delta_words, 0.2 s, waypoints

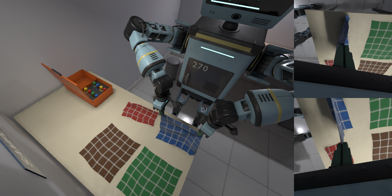R 118 614 443, 11 99 -6, -54 1 -84, 2. L 306 608 322, -10 99 9, -69 -1 -73, 2. Base. Camera 831, 4 74 67, 100 -6 0

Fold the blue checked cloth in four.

R right 10 down 15 away 15 close 2 L right 10 down 16 away 14 tipaway 0 close 2
